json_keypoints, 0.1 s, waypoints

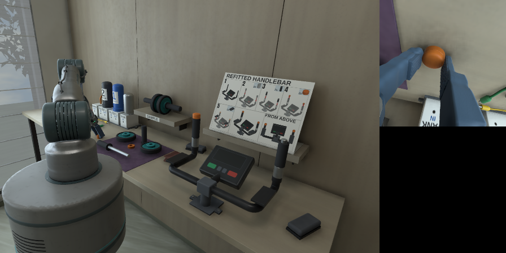R 665 409 16, 37 -16 -91, 39 92 -1, 35. Base. Camera -511 -549 579, 91 26 -32, 29 -96 4
{"arm": {"points": [620.9, 429.2, 126.1, 654.8, 384.0, 16.7, 676.0, 434.8, 16.2]}, "base": [0.0, 0.0, 0.000]}

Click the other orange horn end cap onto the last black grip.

{"arm": {"points": [611.1, 433.0, 156.4, 646.1, 392.3, 46.6, 664.0, 434.4, 46.2]}, "base": [-0.1, 0.0, 0.000]}
